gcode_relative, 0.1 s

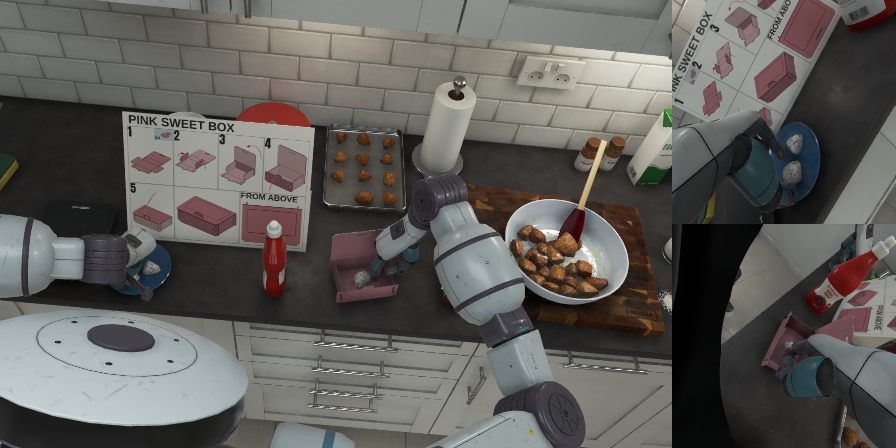R 706 -293 966, 22 -33 -92, -22 90 -38, 0, tips 44 96 117, 40 136 149, 8 50 80. L 548 308 948, 0 37 -93, -99 16 6, 27, tips 21 -25 153, 22 -91 154, 9 -54 93. Camera -104 -209 2121, 60 7 -79, 20 -98 7

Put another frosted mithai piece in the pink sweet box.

T2 G91 G1 X0.3 Y-0.3 Z-1.7
